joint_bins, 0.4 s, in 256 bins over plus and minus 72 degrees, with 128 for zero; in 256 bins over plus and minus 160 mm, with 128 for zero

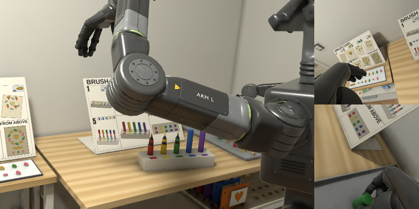R joints 96 87 -104 99 93 -40 -9, 463 -458 44, 0 0 -100, 95 32 0, 7, tips 16 30 124, 16 60 125, 7 43 65, -10 41 58, -21 40 52. L joints 116 49 -61 90 -101 106 -143, 499 280 418, 0 0 -100, -100 0 0, 96, tips 15 12 123, 21 -106 124, 4 -106 125, -13 -107 122, -28 -104 102. Torso joints 235. Base. Camera -176 999 543, 55 -80 -25, -81 -58 8

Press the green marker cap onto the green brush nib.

133 128 135 137 121 117 141 0 128 128 128 128 128 128 128 129 127 128 129 127 128 128 128 128 128 128 128 128 128 128 255 128 128 128 128 128 128 128 128 128 128 128 128 128 128 128 128 128 128 128
